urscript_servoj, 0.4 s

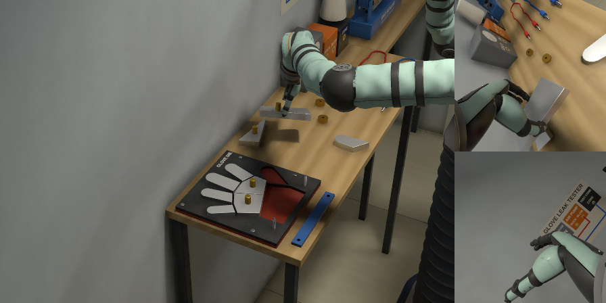R joints 44 15 -14 138 26 -91 149, 480 -73 482, 58 79 17, 81 -59 -5, 81, tips 13 -10 103, 18 89 104, 3 89 105. L joints 77 37 -77 75 96 -69 -2, 570 99 95, 10 38 -92, -32 88 34, 29, tips 13 -12 104, 12 -69 105, 6 -38 53. Torso joints 280. Base. Camera -44 1471 1096, 40 -69 -60, -87 -49 -2
servoj([0.7719, 0.2540, -0.2360, 2.4135, 0.4585, -1.5966, 2.5923]) # right
rq_move(0) # right
set_thumb([0.013, -0.010, 0.103]) # right
set_index([0.018, 0.089, 0.104]) # right
set_middle([0.003, 0.089, 0.105]) # right
servoj([1.3521, 0.6540, -1.3364, 1.3102, 1.6742, -1.2016, -0.0334]) # left
rq_move(164) # left
set_thumb([0.013, -0.012, 0.104]) # left
set_index([0.012, -0.069, 0.105]) # left
set_middle([0.006, -0.038, 0.053]) # left
set_torso([0.280])
set_base([0.000, 0.000, 0.0000])

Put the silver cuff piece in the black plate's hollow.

servoj([0.7720, 0.2530, -0.2368, 2.4140, 0.4574, -1.5982, 2.5930]) # right
servoj([1.2740, 0.7702, -1.2342, 1.2874, 2.0860, -1.4902, -0.7253]) # left
rq_move(210) # left
set_thumb([0.013, -0.034, 0.100]) # left
set_index([0.015, -0.046, 0.101]) # left
set_middle([0.006, -0.037, 0.053]) # left
set_base([0.000, 0.000, 0.0001])
